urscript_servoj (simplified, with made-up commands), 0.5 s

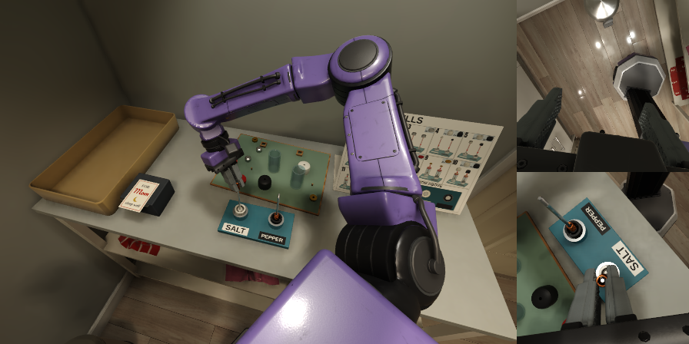R joints 127 44 39 99 -19 -105 63, 428 -272 179, -44 -3 -90, -6 100 0, 12. L joints 170 -17 -49 100 51 -104 -17, 364 434 458, 0 0 -100, 0 -100 0, 94. Torso joints 831. Base. Head -43 50. Camera 107 -53 683, 47 -45 -76, -69 -73 0
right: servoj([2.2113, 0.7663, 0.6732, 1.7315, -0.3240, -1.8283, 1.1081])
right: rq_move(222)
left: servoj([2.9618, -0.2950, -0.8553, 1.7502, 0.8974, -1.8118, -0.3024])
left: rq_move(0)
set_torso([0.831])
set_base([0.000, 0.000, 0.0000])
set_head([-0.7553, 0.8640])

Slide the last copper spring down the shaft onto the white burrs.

right: servoj([2.1952, 0.7643, 0.6716, 1.7298, -0.3419, -1.8070, 1.0975])
right: rq_move(234)
set_base([0.000, 0.000, -0.0002])
